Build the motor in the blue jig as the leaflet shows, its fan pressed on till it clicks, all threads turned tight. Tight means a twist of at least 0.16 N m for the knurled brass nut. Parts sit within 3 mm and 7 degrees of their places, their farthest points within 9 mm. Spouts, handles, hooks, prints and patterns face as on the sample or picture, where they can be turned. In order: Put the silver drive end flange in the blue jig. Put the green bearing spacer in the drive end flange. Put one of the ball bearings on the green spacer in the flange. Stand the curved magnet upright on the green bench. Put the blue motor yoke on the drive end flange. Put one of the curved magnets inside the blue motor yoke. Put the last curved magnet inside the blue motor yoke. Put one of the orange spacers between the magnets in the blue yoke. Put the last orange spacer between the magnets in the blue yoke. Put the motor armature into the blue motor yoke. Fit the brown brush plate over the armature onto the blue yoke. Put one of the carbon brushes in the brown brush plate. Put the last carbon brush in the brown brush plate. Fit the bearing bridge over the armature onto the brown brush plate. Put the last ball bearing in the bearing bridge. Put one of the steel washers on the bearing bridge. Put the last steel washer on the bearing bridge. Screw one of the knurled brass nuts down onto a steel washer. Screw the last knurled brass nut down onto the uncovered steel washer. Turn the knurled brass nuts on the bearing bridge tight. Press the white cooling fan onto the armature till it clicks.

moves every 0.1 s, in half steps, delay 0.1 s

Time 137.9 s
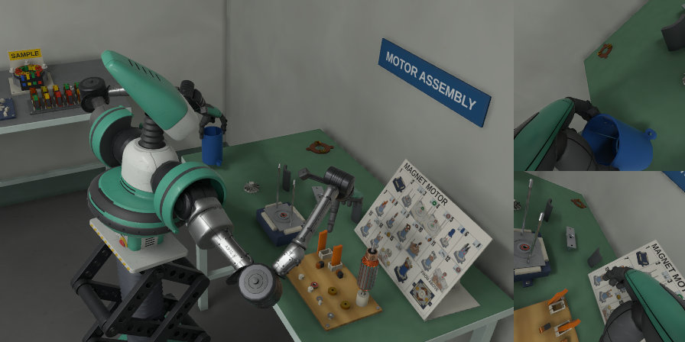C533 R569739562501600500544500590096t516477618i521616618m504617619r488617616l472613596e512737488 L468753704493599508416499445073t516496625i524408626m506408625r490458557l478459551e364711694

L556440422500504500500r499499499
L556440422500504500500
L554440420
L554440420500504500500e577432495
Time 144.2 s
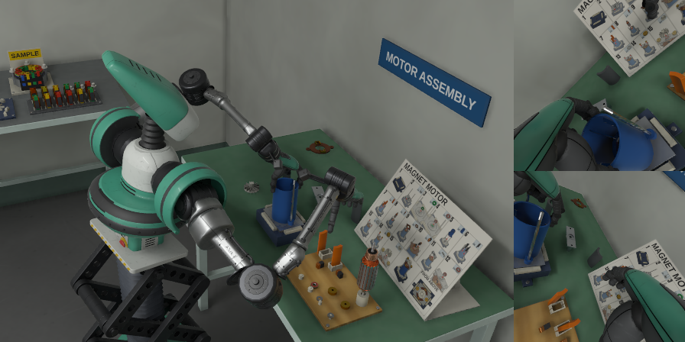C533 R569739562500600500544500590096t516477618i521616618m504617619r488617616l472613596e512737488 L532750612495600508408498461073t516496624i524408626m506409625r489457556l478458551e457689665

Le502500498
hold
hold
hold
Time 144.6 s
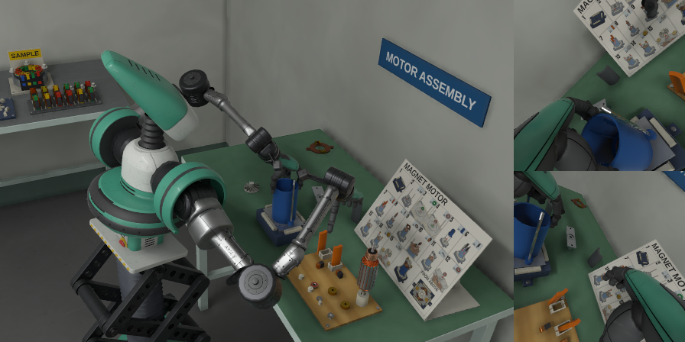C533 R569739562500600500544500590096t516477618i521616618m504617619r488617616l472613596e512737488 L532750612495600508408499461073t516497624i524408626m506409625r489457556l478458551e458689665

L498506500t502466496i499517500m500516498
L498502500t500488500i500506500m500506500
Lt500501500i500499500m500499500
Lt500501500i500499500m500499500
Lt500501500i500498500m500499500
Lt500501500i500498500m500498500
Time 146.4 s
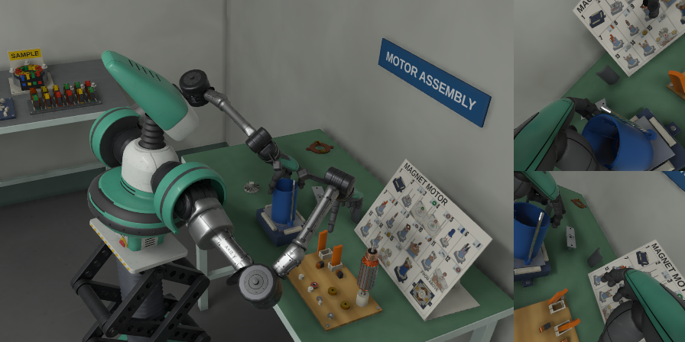C533 R569739562501600500544500590096t515483621i523610622m505612622r487572615l473585608e512737488 L532750612495600508408499461089t515505625i524400624m506401625r490460565l478461559e458689665

Rm501496502r502483465l505471456
Rl501495473 Li500501501
Rr500499497
Rr500500498l500500496
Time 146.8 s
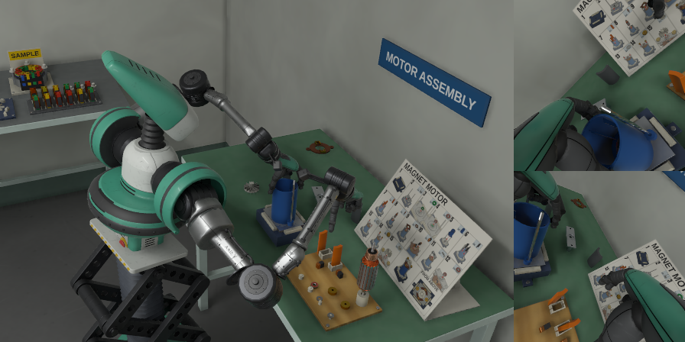C533 R569739562500600500544500590096t515488623i523606624m506606625r490540571l479539562e512737488 L532750612495600508408499461088t515505625i524401626m506401625r490460566l478461559e458689665

Rr500500498
Rr500500498
Rr500500498
Rr500500498
Rt500504501i500497501m500499500r500500498
R503502507t500513501i500489501m500493500 L500492500
R508506519500504500500t500517501i500484501m500488500 L500480500
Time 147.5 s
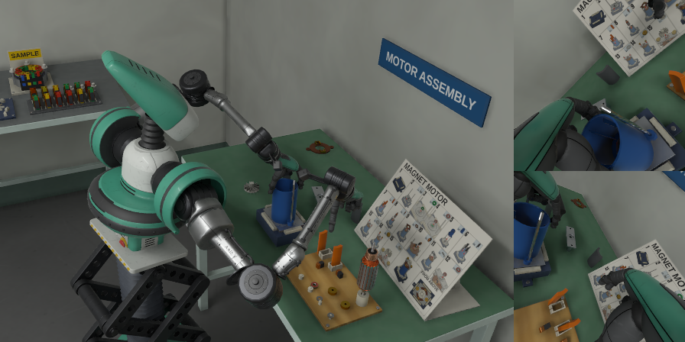C533 R569739562500600500544500590096t515489623i523605624m506606625r490540567l478539559e512737488 L532750612495600508408499461088t515505625i524402626m506401625r490460566l478461559e458689665

R516512542500508500500t500515501i500487500m500488500 L498462500500496500500
R526520562500510500500t500514500i500488500m500488500 L498448500500492500500
R536526579500512500500t500513500i500487500m500488500 L480454522498484498500
R540530590500514500500t500511500i500487500m500488500 L453476552497474496500
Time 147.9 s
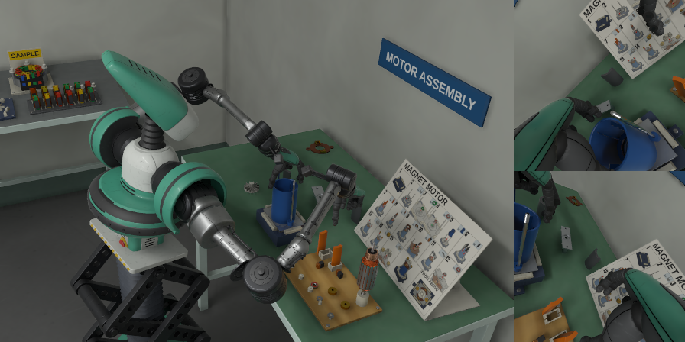C533 R572742570500600500548500588066t515508624i523587625m506592625r490540566l478539559e515729488 L532743612495600508409499458088t515505625i524402626m506401625r490460566l478461559e457686664

R543532594500516500500t500510500i500488500m500488500e537356544 L437496571497470496500
R543532594500518500500t500509500i500488500m500488500e538370568 L430508579498470498500
R543532594500518500500t500509500i500495500m500488500 L428516579498470498500
R545532593502518498500t500502500i500495500m500490500 L429518577498470498500
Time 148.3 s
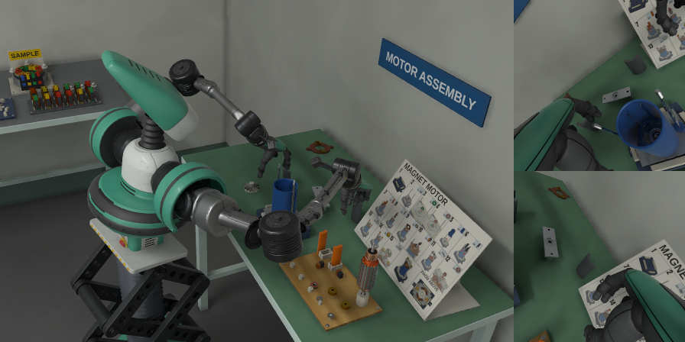C533 R582748589500600498557502582036t515522624i523570625m506576625r490540566l478539559e523701498 L521741626496600505419500441088t515505625i524402626m506401625r490460566l478461559e447684674

R547532593502516498500t500503500m500495500 L429518577498470498500
R545532593502516498500i500499500m500499500 L428518579498472498500
R540530592502516498500t501514497i499494499m500495498r500500498l501501499 L428518579498472498500
R537528585502514498500t500502500i500499500m500498500r500500499l501500500 L428518579498470498500
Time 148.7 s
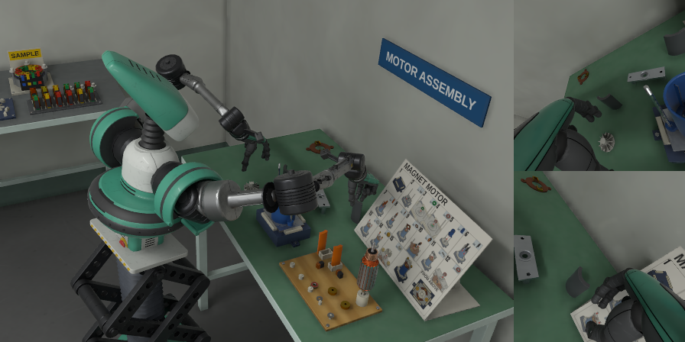C533 R591755609500600498566501575025t515527624i523566625m506567625r490540566l478539559e532688521 L506744642498600502434500425088t515505625i524402626m506401625r490460566l478461559e434685686

R528526558502510498500t499498500i500501500m500500501 L433516572498472498500
R514524528t499495501i501502500r500500501 L439514565500476500500e434512527
R505516507 L454510548500482500500e448506516
R502508500500502500500 L469506528500488500500
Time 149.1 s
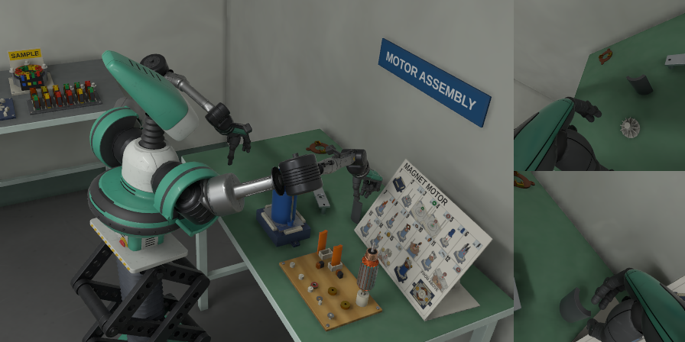C533 R597761623500600499571501570021t515529624i523565625m506566626r490540566l479539559e535688537 L492748658499600500450500413088t515505625i524402626m506401625r490460566l478461559e418689695

L485504515500492500500
hold
L500500502500500502500
hold
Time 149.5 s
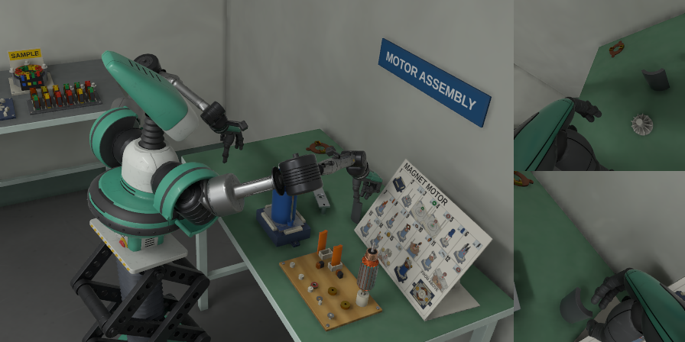C533 R597762623500600499572501570022t515529624i524565625m506566626r490540566l479539559e535688538 L488749663500600500456500410088t515505625i524402626m506401625r490460566l478461559e413690696

hold
hold
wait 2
L502502498
hold
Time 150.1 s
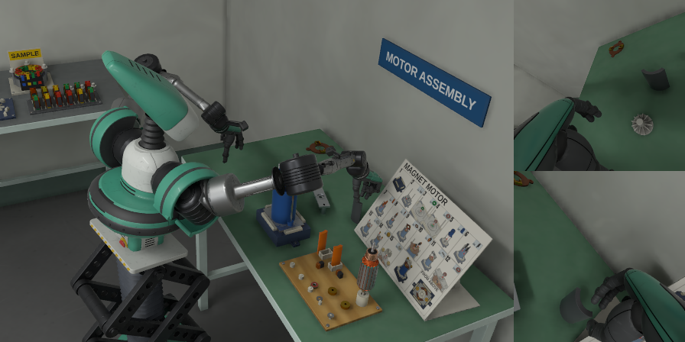C533 R597762623500600499572501570022t515529624i524565625m506566626r490540566l479539559e536688538 L488749663499600500456499410088t515505625i524402626m506401625r490460566l478461559e413689696

L500500500
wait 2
R498498502
R497498507502498498500
R496498509
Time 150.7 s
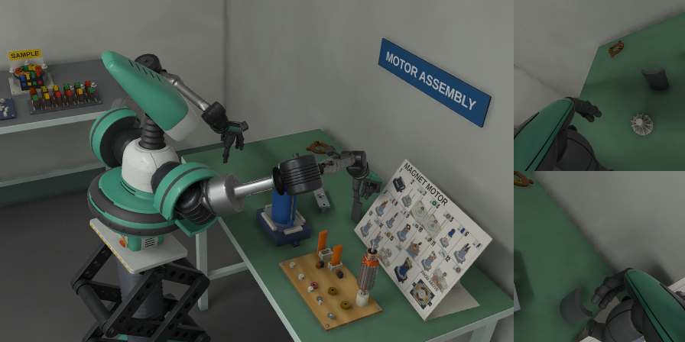C533 R597762623500600499572501570022t515529624i524565625m506566626r490540566l479539559e535688538 L488749662499600500456499410088t515505625i524402626m506401625r490460566l478461559e413690696

R495498507502498500500
hold
hold
R500500500
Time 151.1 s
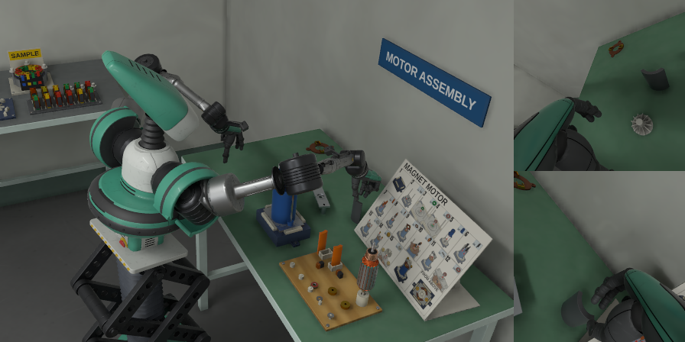C533 R596762624501600500571499571022t515529624i524565625m506566626r490540566l479539559e535688538 L488749662499600500456499410088t515505625i524402626m506401625r490460566l478461559e413690696

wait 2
R498508500
R498518500
R500526500
R500528500498500498500
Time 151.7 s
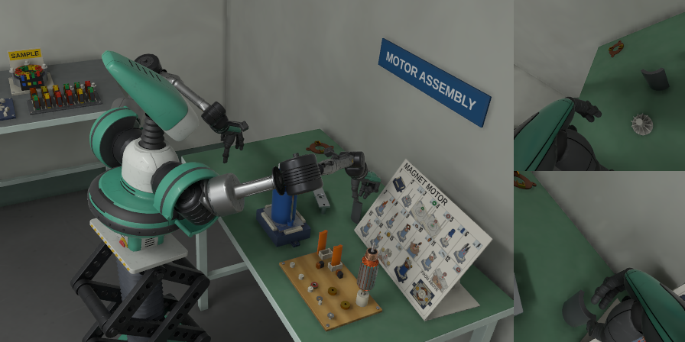C533 R596764625501600500571499571022t515529624i524565625m506566626r490540566l479539559e536689538 L488749662499600500456499410088t515505625i524402626m506401625r490460566l478461559e413690696

R500522498
R500512500
R500506500
hold
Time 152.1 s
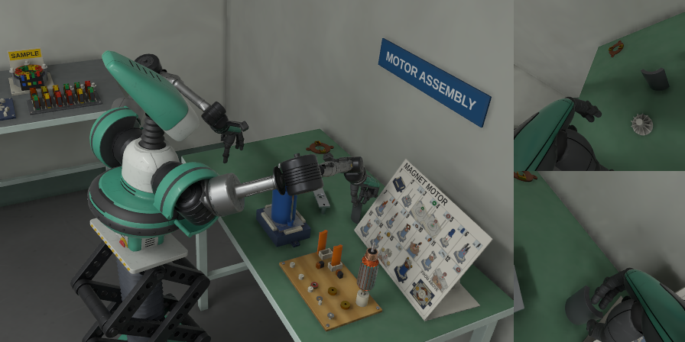C533 R596769624502600499571500571022t515529624i524565625m506566626r490540566l479539559e536690540 L488749662499600500456499410088t515505625i524402626m506401625r490460566l478461559e413690696

hold
hold
Rt500505500i500496500m500494499
hold
Rt500505500i500496500m500494499
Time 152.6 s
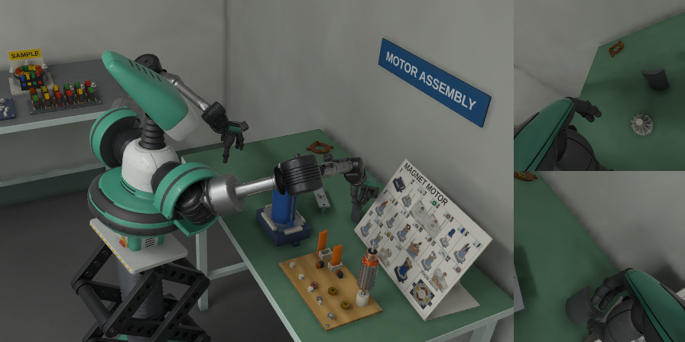C533 R596769624502600499571500571016t515531624i524563625m506562625r490540566l479539559e536690540 L488749662499600500456499410088t515505625i524402626m506401625r490460566l478461559e413690696

Rt500504500i500496500m500496500
Rt500503500i500496500m500496500
Rt500499500i500496500m500501500
Rt501515495i498494498m500494497r500500499l500501499
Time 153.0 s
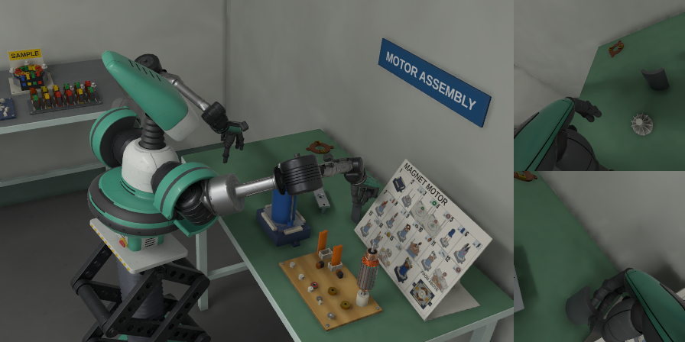C533 R596769625502600499571499571009t515534625i524559625m506558625r490540566l479539559e536690540 L488749662499600500456499410088t515505625i524402626m506401625r490460566l478461559e413690696

Rt504531486i497487494m499487493r500500497l500500498
Rt504533484i497486494m499485492l501500497
Rt503528487i498488495m499486493r500500497l501500497
R498498500t503529486i498486494m499485492r500500497
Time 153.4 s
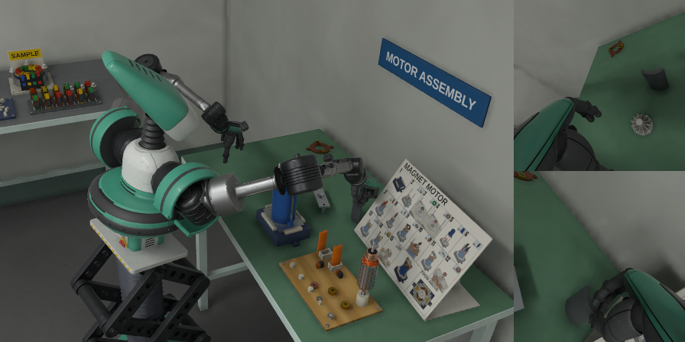C533 R597769624502600499571500571005t515538623i523557625m507558625r490540564l479539557e536690540 L488749662499600500456499410088t515505625i524402626m506401625r490460566l478461559e413690696

Rm498484492r500500497l500500498
Rt504530485r500500497l500500498
Rt504531485i497486494r500500497l500501498
Rt504532484i497485494m497483491r500501497l500501498
